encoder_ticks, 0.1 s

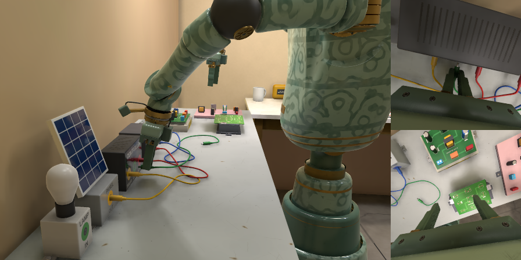R joints 121 69 -125 127 -119 88 -138, 385 -312 205, 8 -1 -100, -19 -98 0, 80. L joints 93 36 -123 88 -119 58 -135, 533 238 46, 21 1 -98, 0 -100 -1, 10. Torso joints 361. Base. Camera 338 1045 358, 8 -96 -26, -100 -9 1
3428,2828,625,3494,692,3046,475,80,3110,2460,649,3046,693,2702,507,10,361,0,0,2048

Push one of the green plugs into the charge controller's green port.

3428,2828,625,3493,693,3046,475,80,3105,2445,657,3007,717,2701,477,0,361,0,0,2048
